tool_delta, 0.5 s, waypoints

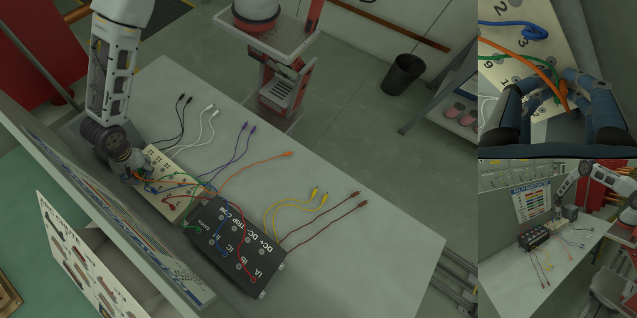R -320 746 318, 0 100 -1, -91 0 -41, 16, tips 18 -16 147, 18 16 146, -18 16 146, -18 -16 146. Base. Camera 830, 1 89 45, 100 -1 0

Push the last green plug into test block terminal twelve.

R499498512500500499484t500506500i500492500m500502501r500506500
